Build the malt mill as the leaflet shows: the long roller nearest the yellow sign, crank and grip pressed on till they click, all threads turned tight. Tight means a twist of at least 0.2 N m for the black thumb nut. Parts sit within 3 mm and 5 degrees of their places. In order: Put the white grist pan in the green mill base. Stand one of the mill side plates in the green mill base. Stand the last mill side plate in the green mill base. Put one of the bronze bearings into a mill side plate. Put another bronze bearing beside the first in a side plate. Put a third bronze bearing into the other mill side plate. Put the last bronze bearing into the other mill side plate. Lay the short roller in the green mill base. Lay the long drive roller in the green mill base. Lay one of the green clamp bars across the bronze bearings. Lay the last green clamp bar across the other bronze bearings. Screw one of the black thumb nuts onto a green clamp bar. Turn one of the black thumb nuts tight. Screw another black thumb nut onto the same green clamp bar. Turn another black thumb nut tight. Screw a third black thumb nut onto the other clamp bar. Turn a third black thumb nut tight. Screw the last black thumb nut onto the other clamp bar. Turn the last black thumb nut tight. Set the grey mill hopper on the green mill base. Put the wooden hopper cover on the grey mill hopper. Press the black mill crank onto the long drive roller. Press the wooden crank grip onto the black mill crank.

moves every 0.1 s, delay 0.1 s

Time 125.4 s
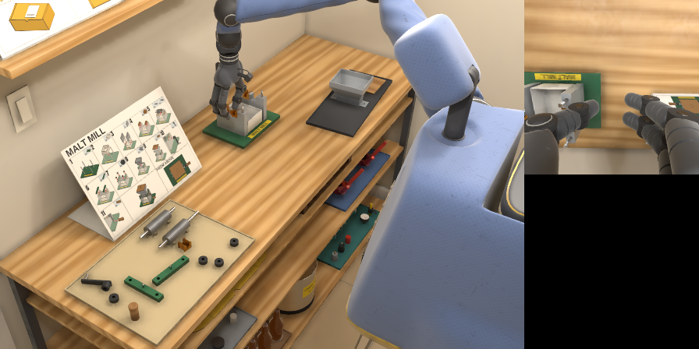C539 R476780680499600501442500419034t500471676i515528678m485527678e582668676

R484510433499501500500e474506493
R484511434499501500500
R484512434499501500500
R484513435499501500500e467509489
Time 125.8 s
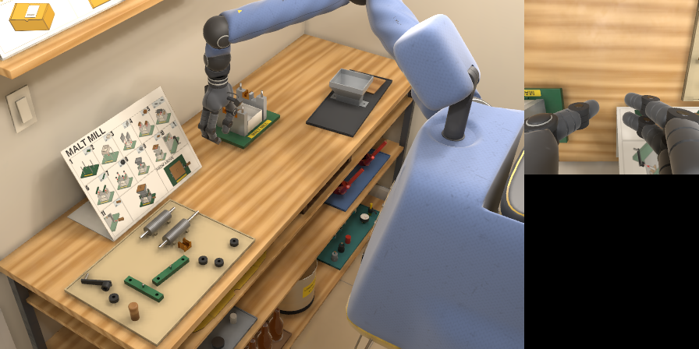C539 R469785651499600501440500420034t500471676i515528678m485527678e572669673

R484512436499501500500e465508486
R485513435499501500500e463510484
R485514435499501500500e460500478
R485514435499502500500e458494473
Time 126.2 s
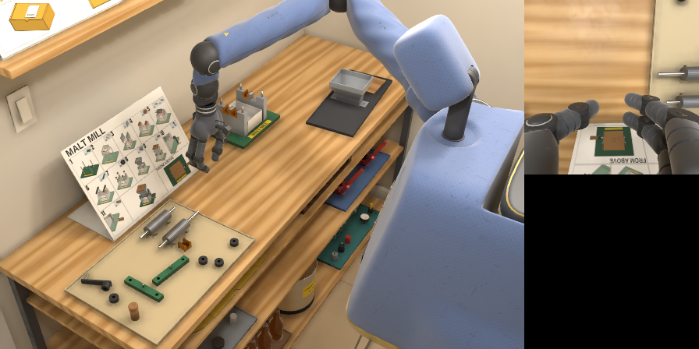C539 R462791623500600500439500421034t500471676i515528678m485527678e556672666

R485515435e459502474
R485516436e460511475
R485516438500501501500e459515473
R486517438e460518472
